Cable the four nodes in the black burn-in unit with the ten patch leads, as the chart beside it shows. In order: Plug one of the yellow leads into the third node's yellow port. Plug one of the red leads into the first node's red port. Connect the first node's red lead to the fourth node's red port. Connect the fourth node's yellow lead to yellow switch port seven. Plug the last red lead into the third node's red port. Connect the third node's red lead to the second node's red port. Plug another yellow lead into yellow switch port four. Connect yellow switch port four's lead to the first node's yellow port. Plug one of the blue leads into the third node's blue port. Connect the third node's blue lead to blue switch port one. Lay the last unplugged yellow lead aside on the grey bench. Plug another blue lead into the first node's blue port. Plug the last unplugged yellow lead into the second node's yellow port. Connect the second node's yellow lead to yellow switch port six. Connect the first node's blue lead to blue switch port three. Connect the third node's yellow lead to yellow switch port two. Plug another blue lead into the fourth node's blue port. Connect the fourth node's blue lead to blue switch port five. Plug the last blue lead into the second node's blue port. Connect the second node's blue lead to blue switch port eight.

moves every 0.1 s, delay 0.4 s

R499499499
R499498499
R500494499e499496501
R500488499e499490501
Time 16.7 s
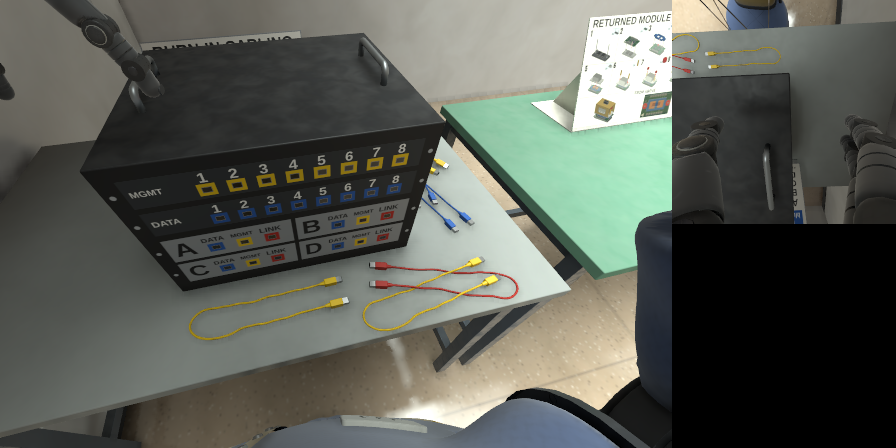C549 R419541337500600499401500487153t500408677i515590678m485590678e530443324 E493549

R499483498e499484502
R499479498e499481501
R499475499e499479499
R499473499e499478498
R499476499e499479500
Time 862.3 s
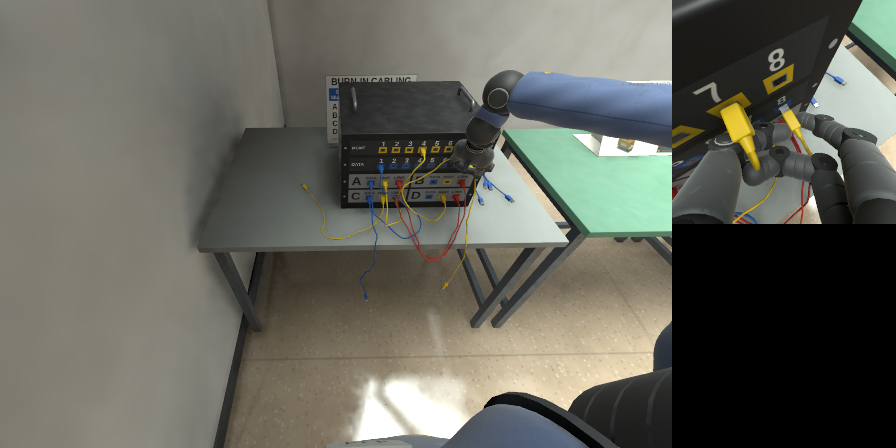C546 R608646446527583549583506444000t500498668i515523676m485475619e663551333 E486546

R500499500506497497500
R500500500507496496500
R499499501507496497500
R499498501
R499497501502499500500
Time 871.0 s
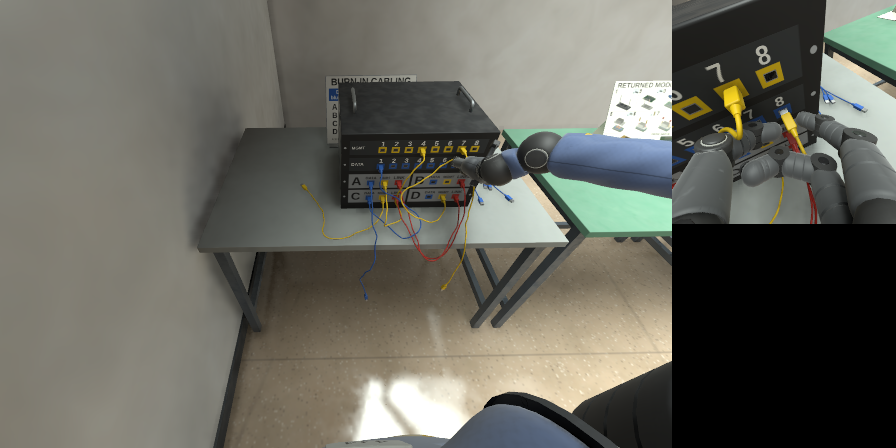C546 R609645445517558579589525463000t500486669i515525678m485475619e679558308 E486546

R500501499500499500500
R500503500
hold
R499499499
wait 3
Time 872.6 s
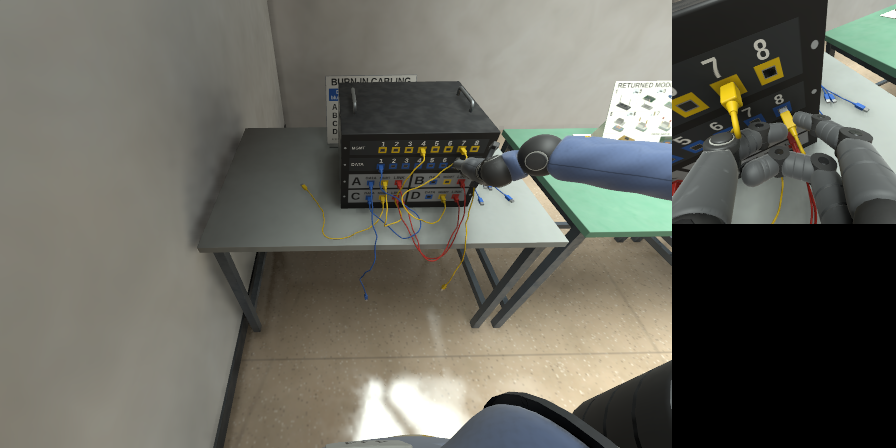C546 R609646445516558580590525463000t500493669i515520677m485475619e679558308 E486546

Rt500520488
hold
hold
hold
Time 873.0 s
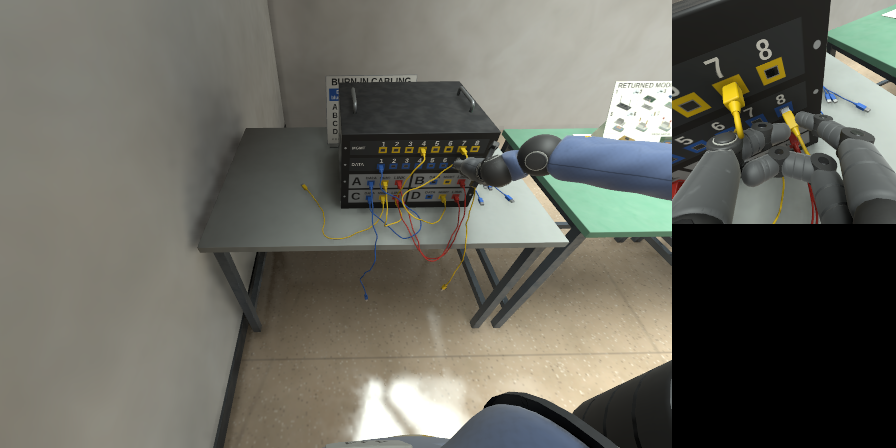C546 R608646446516558580590525464000t500497668i515524678m485475619e679558308 E486546

R500499495
R499498492
R499497486
R500495482
R499495481
R499495484
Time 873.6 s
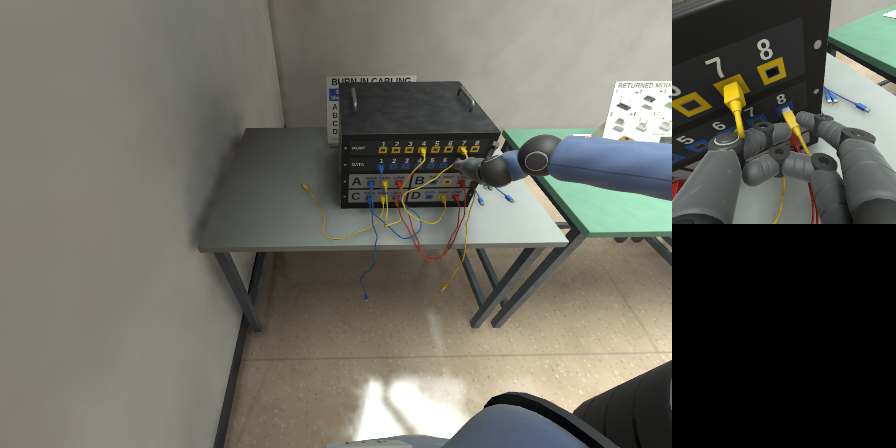C546 R608646445516558580590525464000t500498669i515524678m485475619e679558308 E486546

R498496490
hold
hold
hold
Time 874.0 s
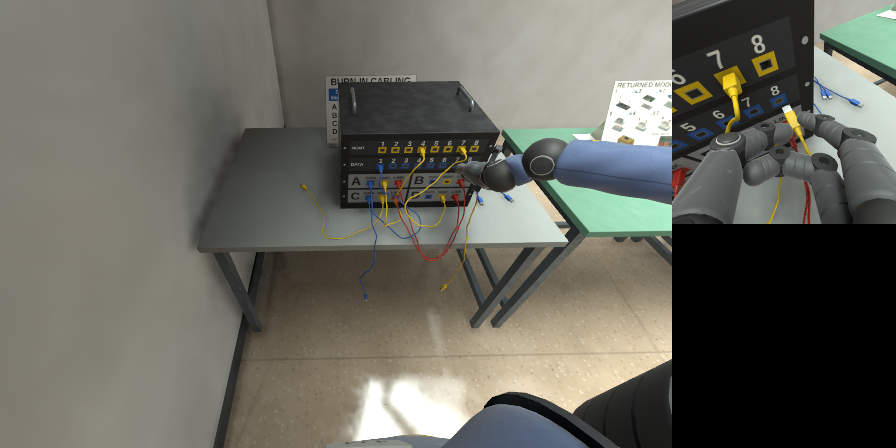C546 R608645439516558580590525463000t500500668i515526678m485476619e681558304 E486546

hold
hold
hold
hold
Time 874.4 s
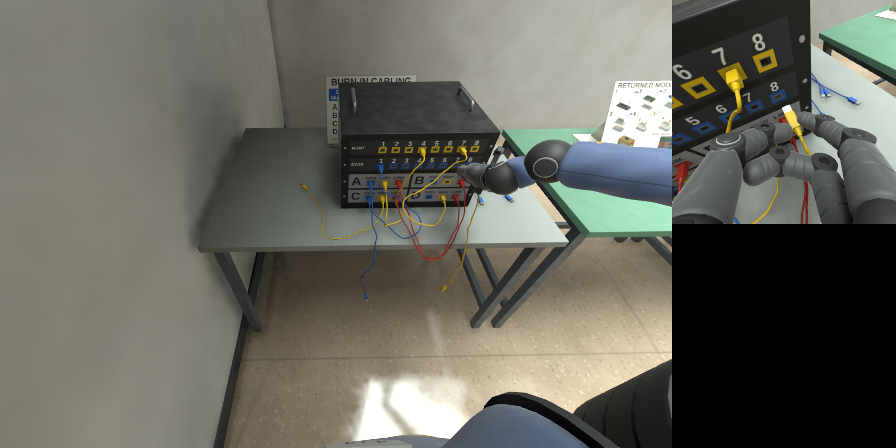C546 R608645437516558580590525463000t500500668i515526678m485476619e681558303 E486546

hold
R498501491
R496506482499500500500
R489513475498499501500
R482520475497499501500
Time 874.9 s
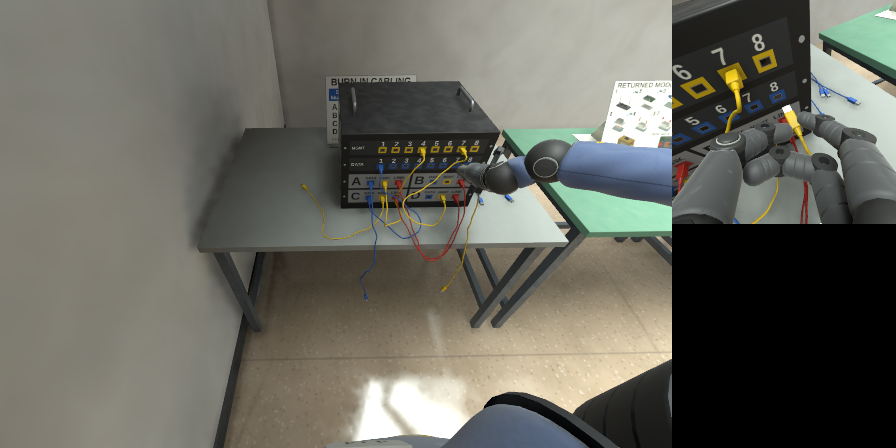C546 R608645437516558580590525463000t500500668i515526678m485476619e681558303 E486546

R475524485495499502500
R472525498494499502500
R478520508495499502500
R486513513497500501500e488500524
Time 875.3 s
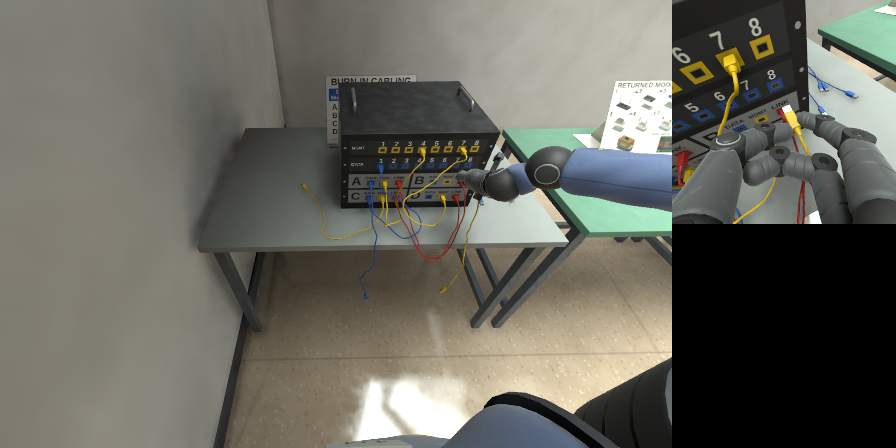C546 R606648431516560579590525463000t500500668i515526678m485476619e682558301 E486546

R494507515498500501500
R496504517
R498503516
R498502514
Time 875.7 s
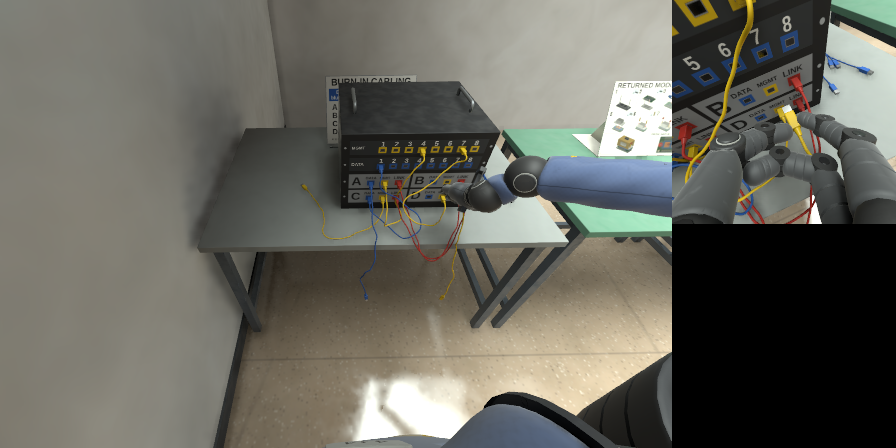C546 R597658428513565575590525463000t500500668i515526678m485476619e678561310 E486546

R499500508
hold
R500498499
hold
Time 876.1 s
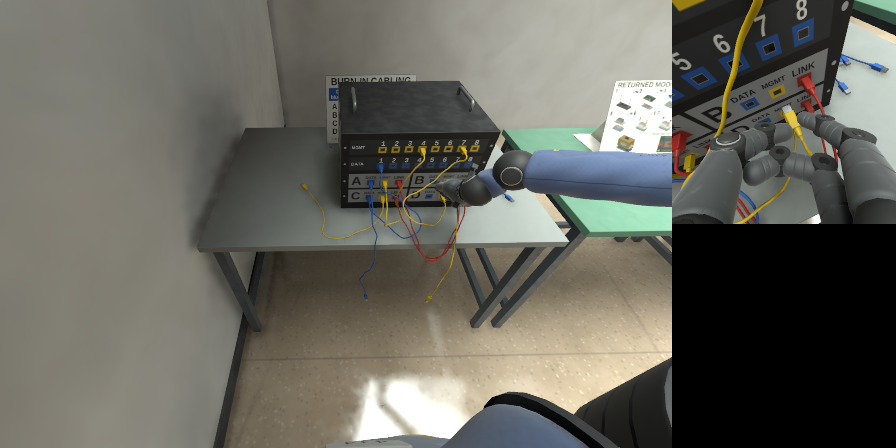C546 R594662436512567574589525462000t500500668i515526678m485476619e674560317 E486546

R499498499
hold
hold
hold
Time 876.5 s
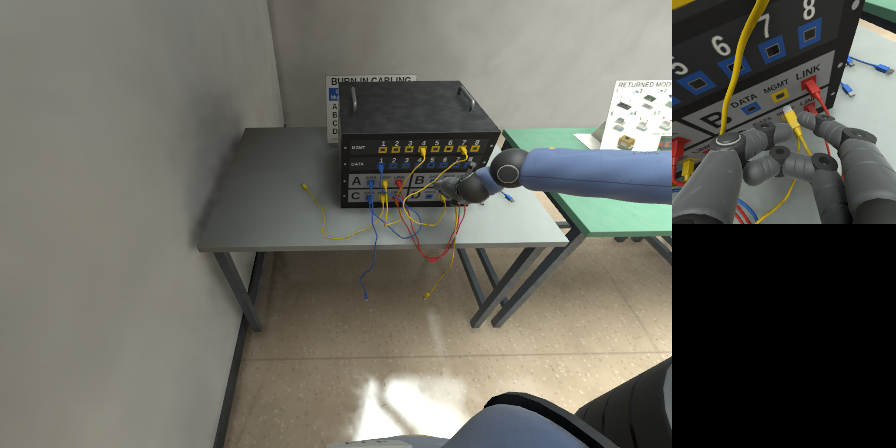C546 R594663438512567574589525463000t500500668i515526678m485476619e673560318 E486546

hold
hold
hold
hold
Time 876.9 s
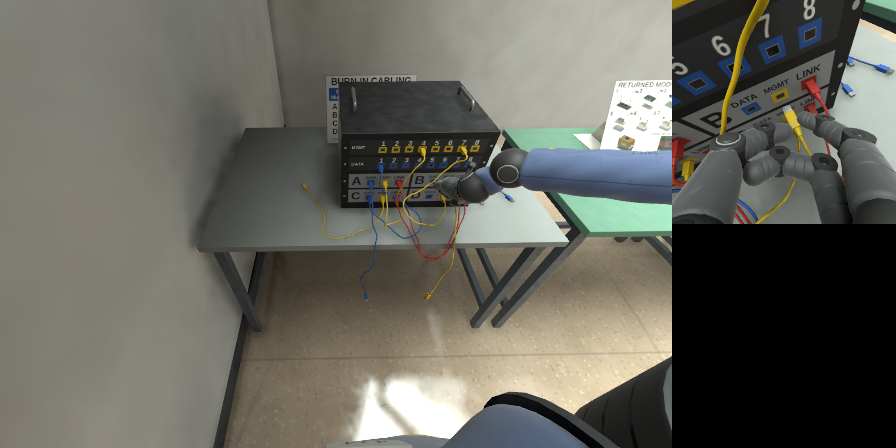C546 R594663439512567574589525463000t500500668i515526678m485476619e673560318 E486546

hold
hold
hold
hold
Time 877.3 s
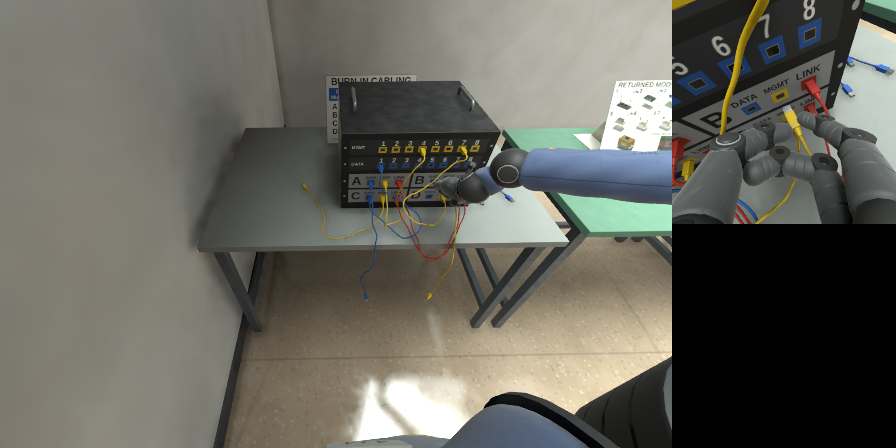C546 R594663439512567574589525463000t500500668i515526678m485476619e673560318 E486546

hold
hold
hold
hold
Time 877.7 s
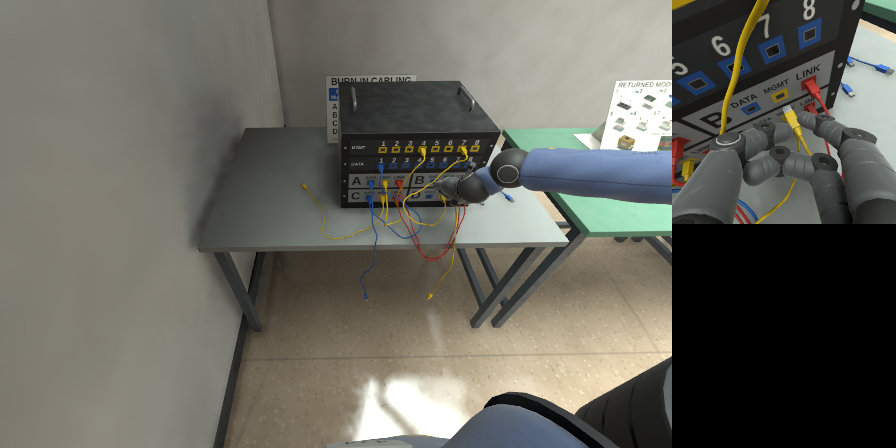C546 R594663438512567574589525463000t500500668i515526678m485476619e673560318 E486546

hold
hold
hold
R499498503
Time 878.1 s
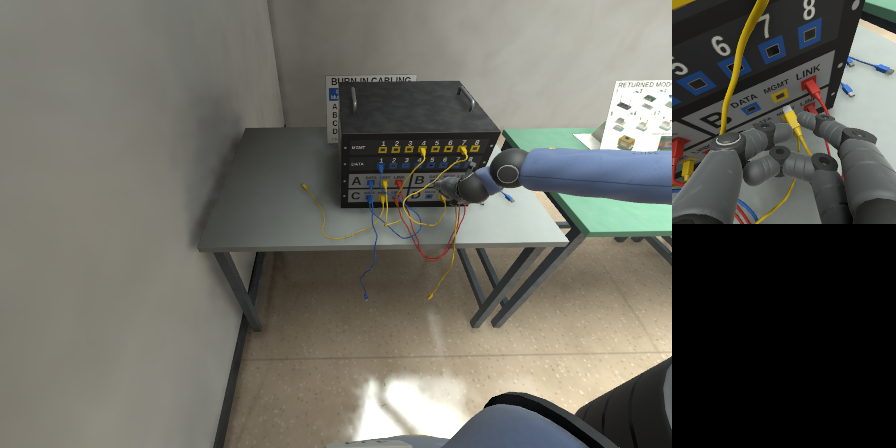C546 R594663438512567574589525463000t500500668i515526678m485476619e673560318 E486546

R499498507499500499500
R499498508
R498498508
hold
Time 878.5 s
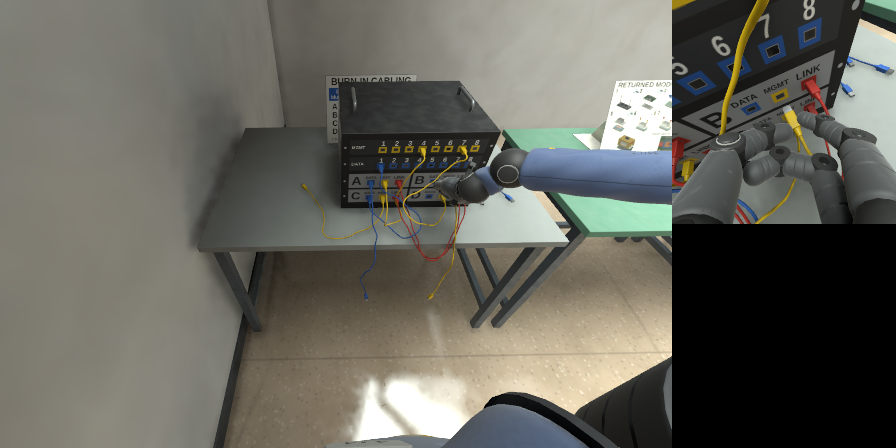C546 R594663439512567574589525463000t500500668i515526678m485476619e673560318 E486546

hold
R500497499
hold
hold
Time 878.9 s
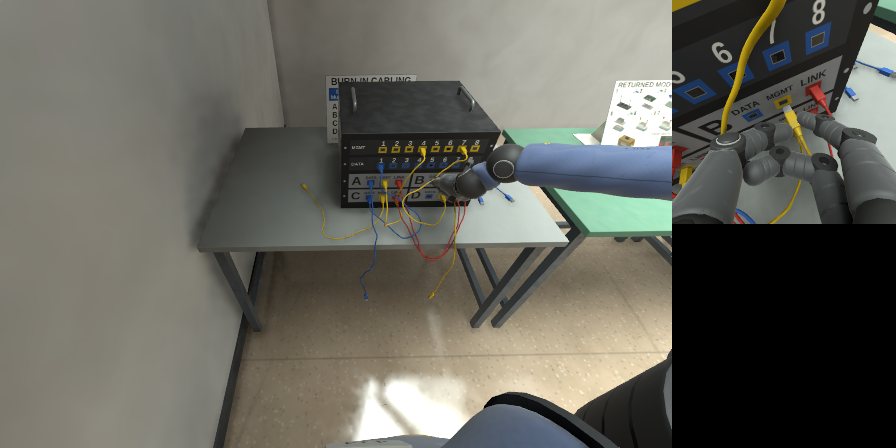C546 R594663442513567573589524462000t500500668i515526678m485476620e672560321 E486546

hold
hold
hold
R499498499
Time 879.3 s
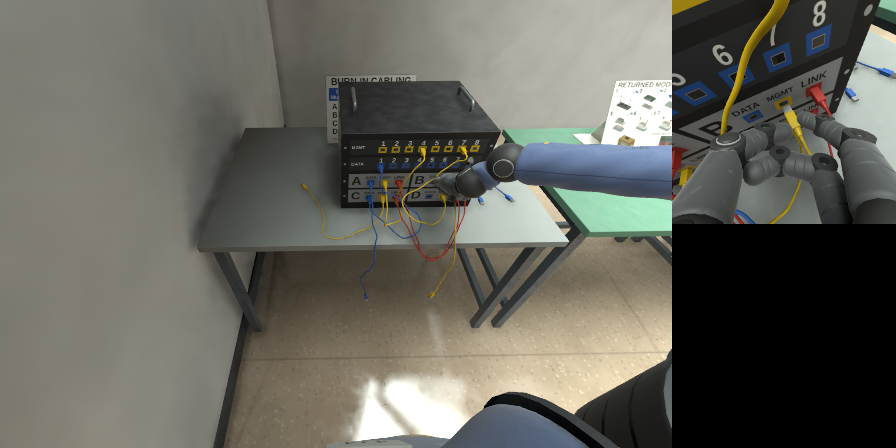C546 R594662443513567573589524462000t500500668i515526678m485476620e671560321 E486546

R499498500
R499498502500501501500
R498498503
R498498503
R499498502
R499498501
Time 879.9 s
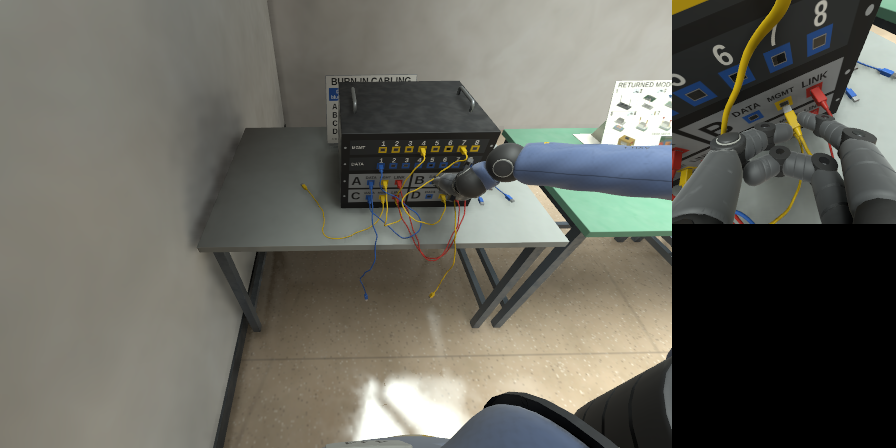C546 R594663443513567573589524462000t500500668i515526678m485476620e671560321 E486546

R499498501500500501500
R499498501500500502500
R499498502500500503500
hold
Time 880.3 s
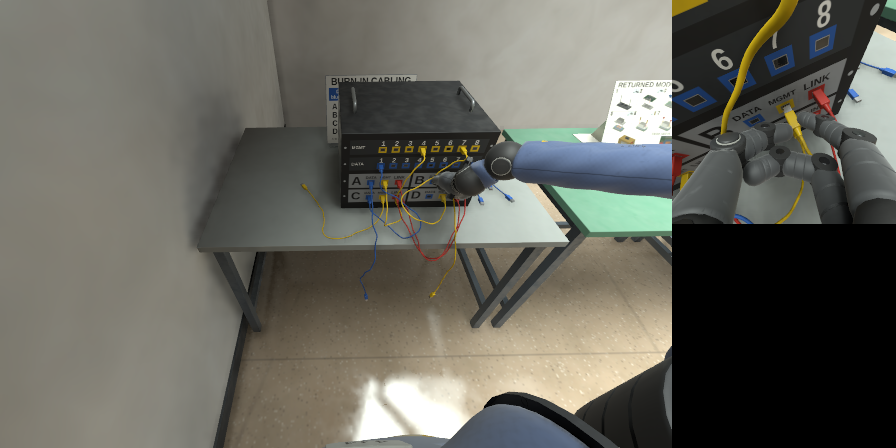C546 R594663444513567573589525461000t500500668i515526678m485476620e671560322 E486546

R500498501500500498500
R499499501500500496500
R499499502500500495500
R499499502500500496500
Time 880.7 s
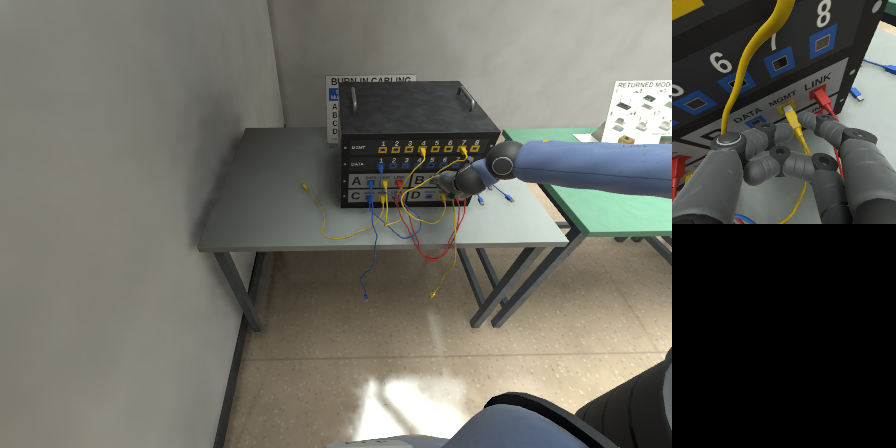C546 R594663445511568573588528461000t500501668i515527678m485476620e671561322 E486546

R499498501
hold
R500498501500500502500
R500497501500500503500
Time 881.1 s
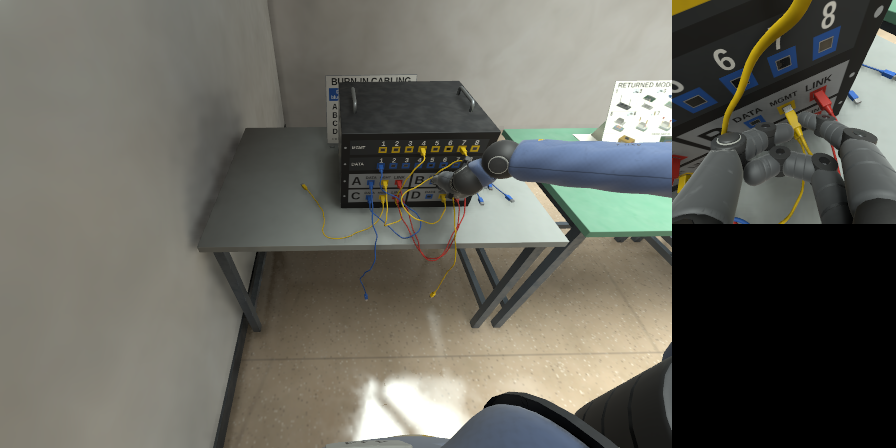C546 R594663445514567573589523461000t500501668i515527678m485476620e670561324 E486546

hold
R499498502
hold
hold
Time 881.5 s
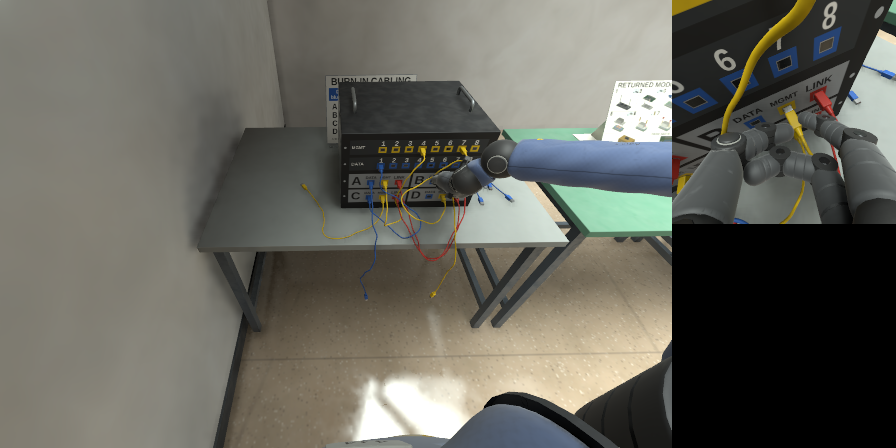C546 R594663445514568572589524461000t500501668i515527678m485476620e669561324 E486546

hold
hold
R500498502501500499500
R499499502501500498500
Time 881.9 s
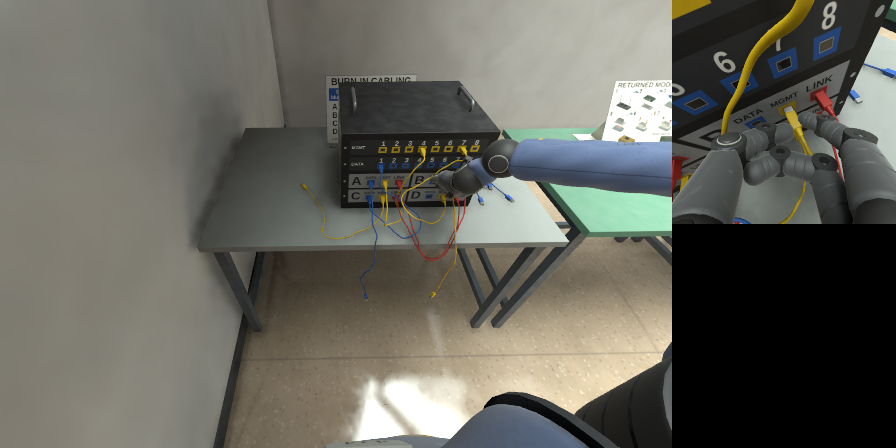C546 R594663446513568572589524461000t500501668i515527678m485476620e670561324 E486546

R499498502500500498500
R499499501500499497500
R499498501500499497500
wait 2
R500498501500500502500
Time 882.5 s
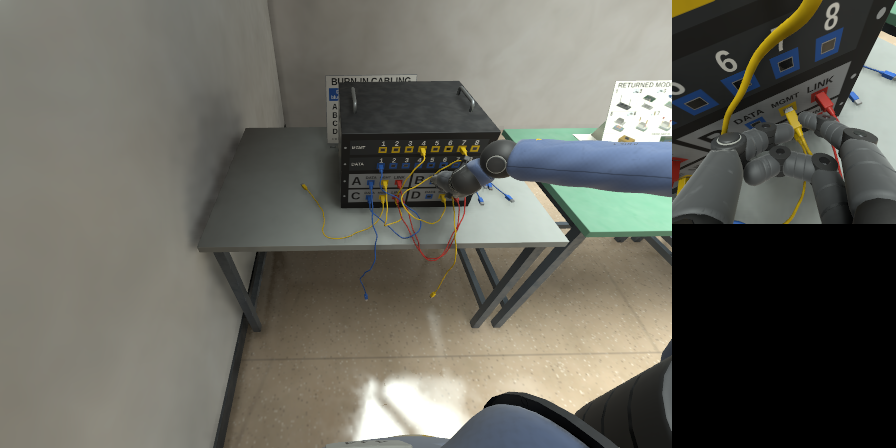C546 R594663446515567573589523461000t500501668i515527678m485476620e669561325 E486546

R500498502500499504500
hold
R500498502501500500500
R499499502501500498500
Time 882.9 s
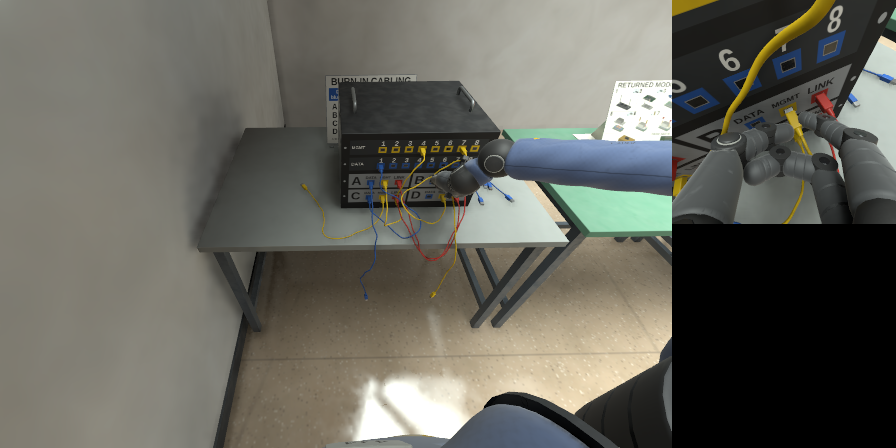C546 R594663446516567573590521461000t500501668i515527678m485476620e668561326 E486546

hold
hold
R499498504
R499498506
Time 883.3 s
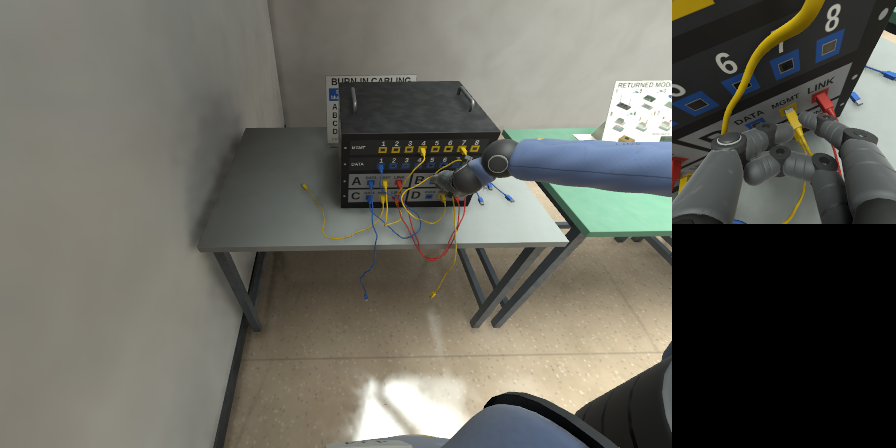C546 R594663447514567573589523462000t500501667i515528678m485476620e669561325 E486546

hold
R500498504
R500498504
hold
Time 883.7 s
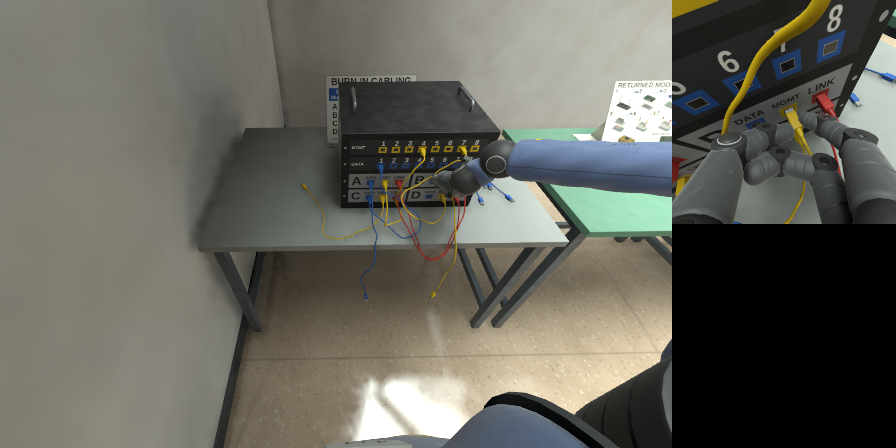C546 R594663447515567573590522462000t500502667i515528678m485476620e669561325 E486546

hold
R499498505
R498498507
hold
R498499503
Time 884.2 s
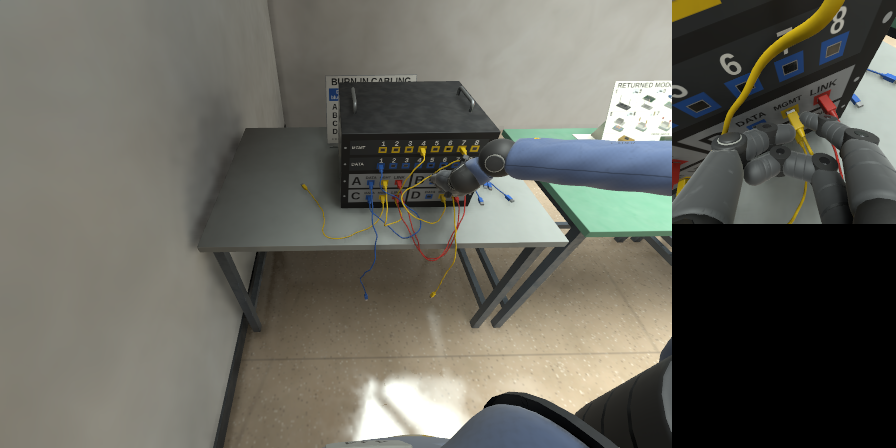C546 R594663448515567573590522462000t500503666i515529678m485476620e669561326 E486546

hold
hold
R499498504
R499498506
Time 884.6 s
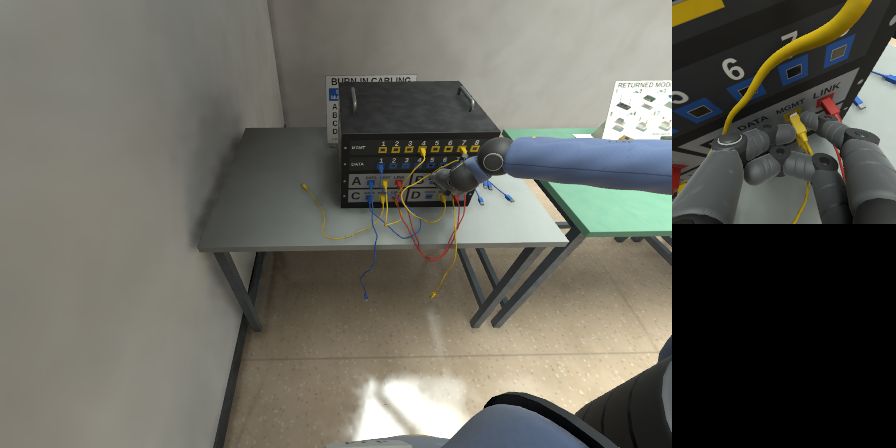C546 R593662449515567573590522462000t500503666i515530679m485476620e668561327 E486546

R499498506
hold
hold
hold
hold
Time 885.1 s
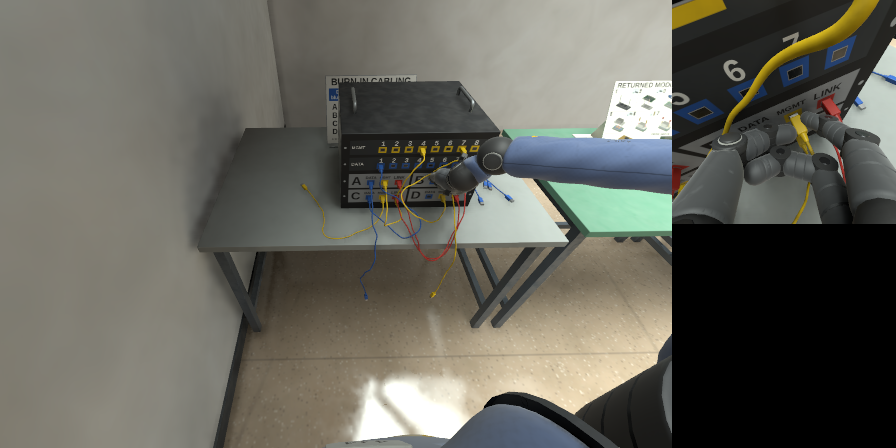C546 R593662450515567573590522462000t500504665i515530679m485476620e668561327 E486546

hold
hold
R499498499
R499498496
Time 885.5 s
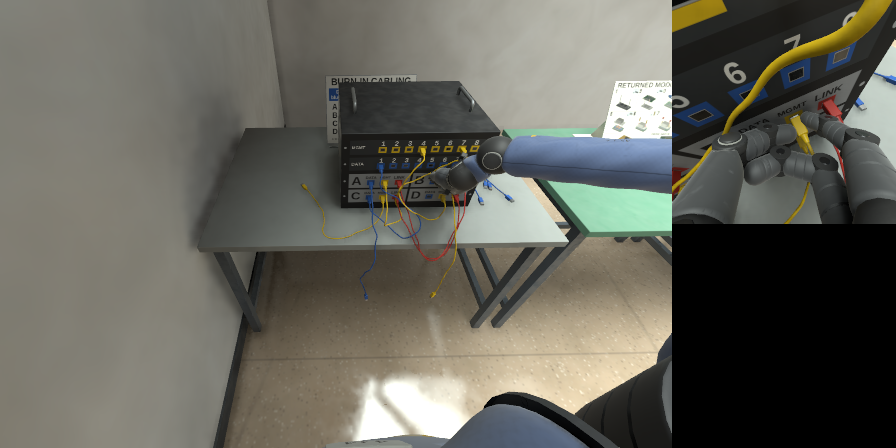C546 R593662450515567573590522461000t500504665i515530679m485476620e667561328 E486546

R499498496
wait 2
Rt500479509i500495499
Rt500483506i500492498
Rt500486503i500491497
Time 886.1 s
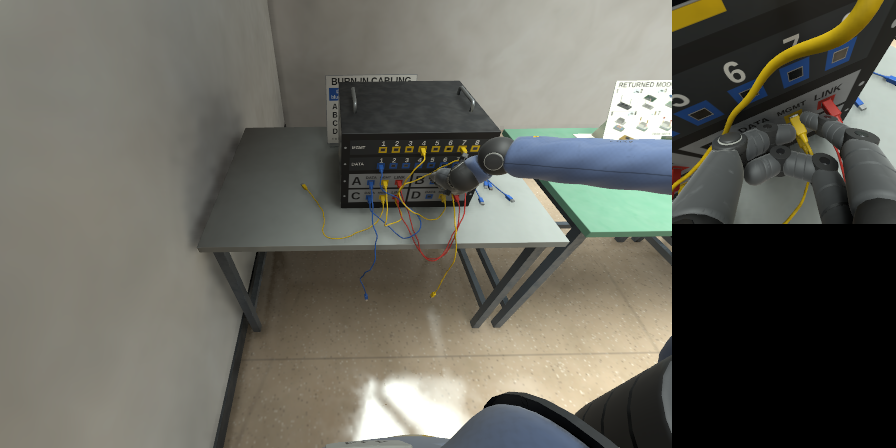C546 R593662449514567573590522462000t500503666i515530679m485476620e668561326 E486546

Rt500487501i500489496
Rt500489500i500488496
Rt500489499i500488496
Rt500489499i500488496
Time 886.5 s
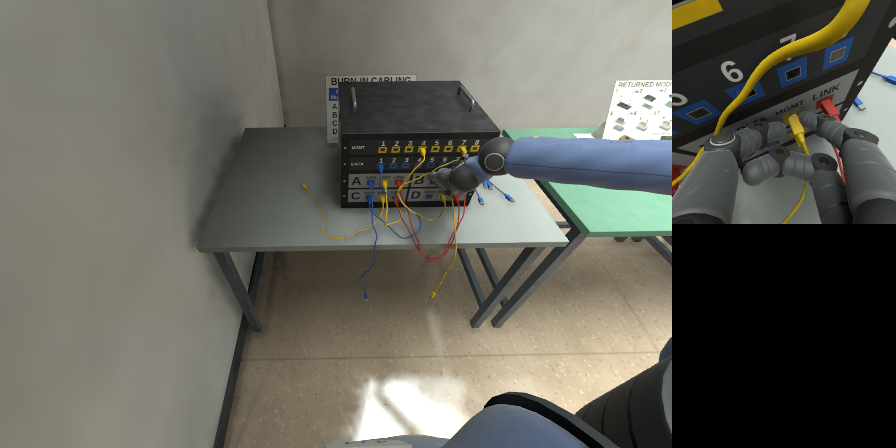C546 R593662449514567573590522462000t500490671i515528679m485475619e668561326 E486546

Rt500490498
Rt500495499i500489497
R496497499t500501500i500490497
Rt500507502
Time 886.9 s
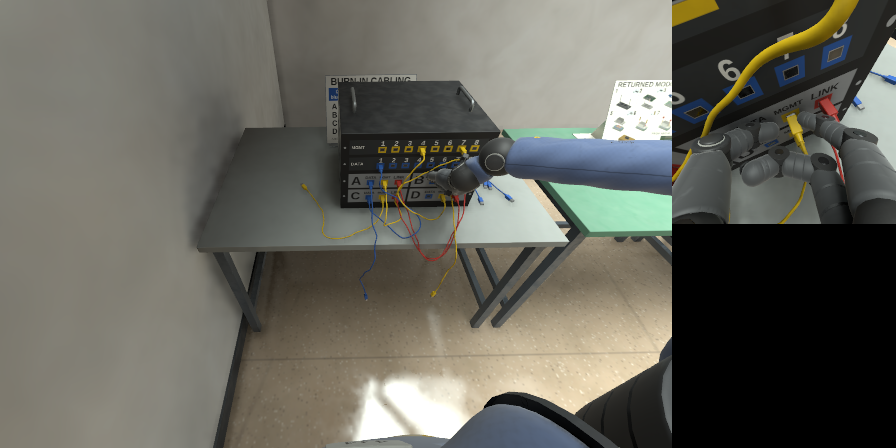C546 R594662449514567573590522462000t500481669i515526678m485475619e668561326 E486546

Rt500509502i500490497
Rt500507502
R497498498501501501500
R498498495502503504500
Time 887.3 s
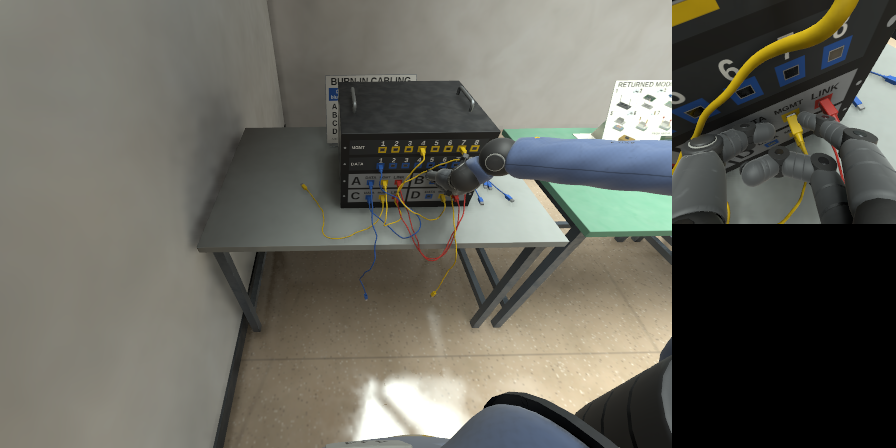C546 R593662449514567573590522462000t500478667i515527678m485475619e668561326 E486546

R498498492503505507500
R499498491504506508500i500491498
R500499490504506508500
R500499491504506508500i500494498
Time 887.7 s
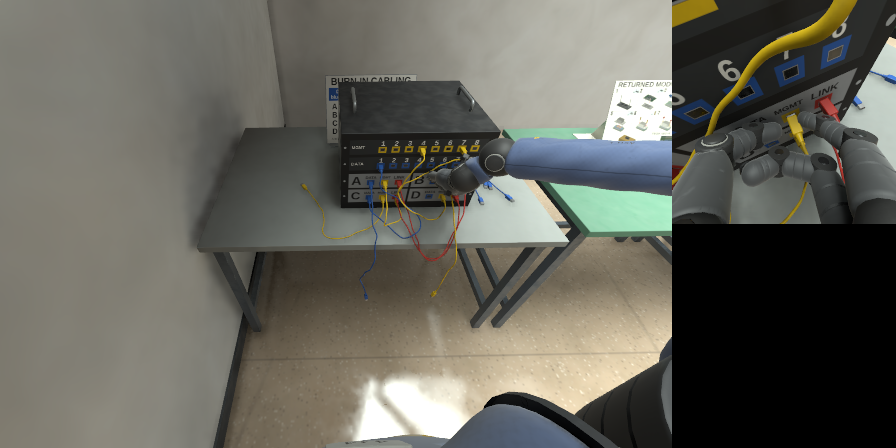C546 R594662448514566573589524461000t500486669i515526678m485475619e668561326 E486546

R499498492504506507500i500498499
Ri500502500
Ri500506500
Ri500509501
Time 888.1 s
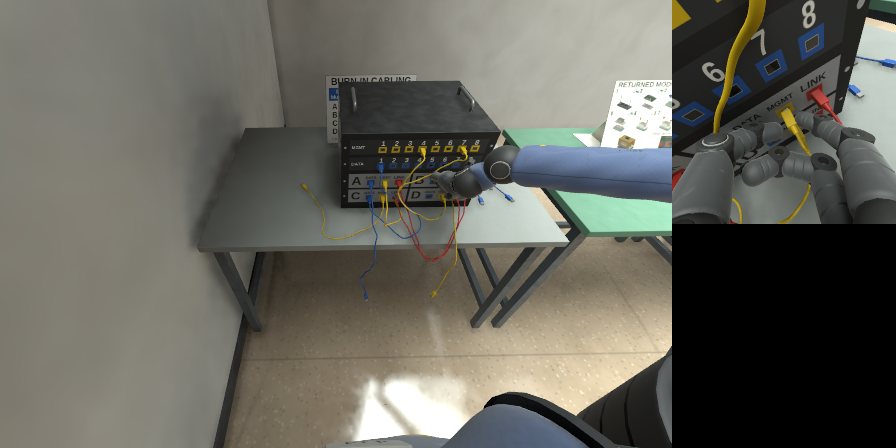C546 R594663446514565575583534456000t500487669i515523678m485475619e671562322 E486546

R500499499i500505501
Ri500500501
hold
Ri500497500
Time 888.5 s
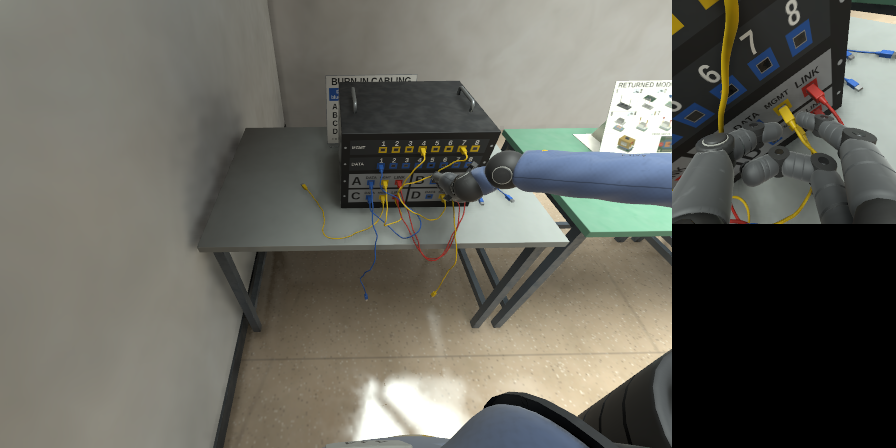C546 R594662444514563577578540453000t500487669i515526677m485475619e672563321 E486546

hold
R501499499
hold
R501499499
hold
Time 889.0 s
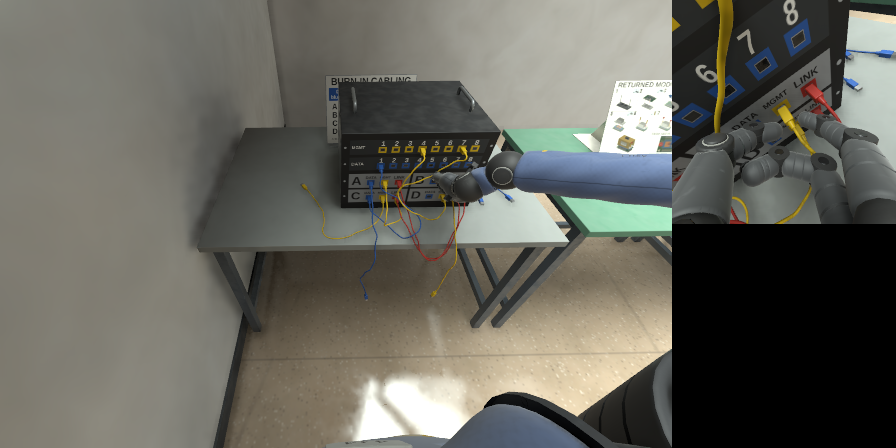C546 R595663444514563577578540453000t500487669i515527678m485475619e672563320 E486546

hold
hold
Rt500516495i500487499
Rt500515495i500481493
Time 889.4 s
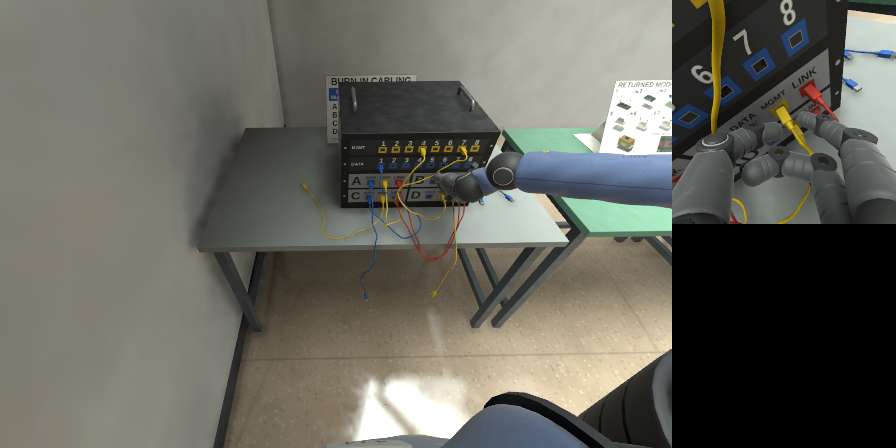C546 R595663444514563577578540453000t500487669i515527678m485475619e672563320 E486546

Rt500512497i500481493
Rt500514493i500482493
Rt500517490i500482492
Rt500519489
Rt500520488
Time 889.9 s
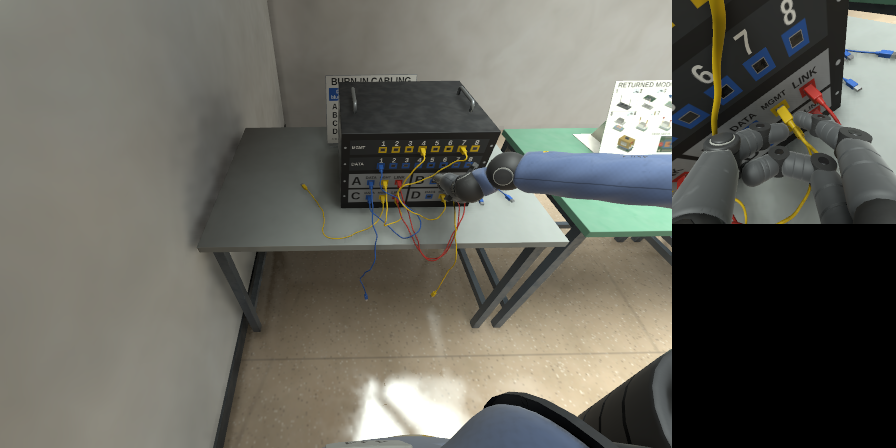C546 R595663444514563577578540453000t500495668i515521678m485475619e672563320 E486546

Rt500520488
hold
hold
hold
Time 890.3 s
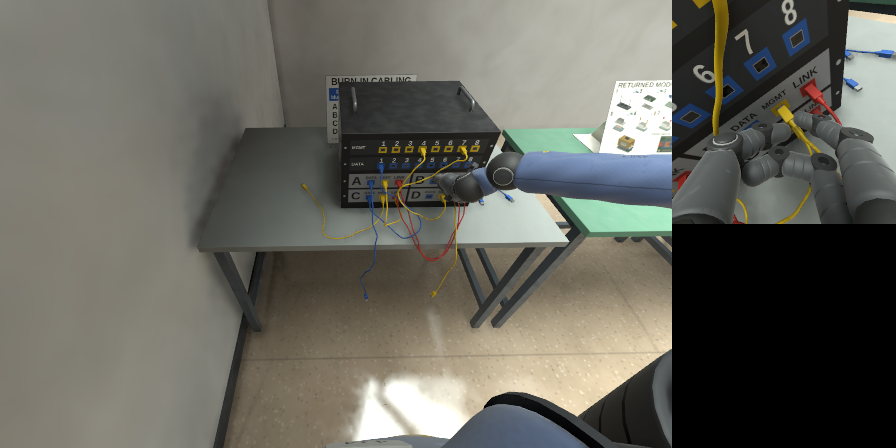C546 R595663444514563577578540453000t500498668i515522677m485475619e672563320 E486546

R499499500
R497498502
R497498502
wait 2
R499498504
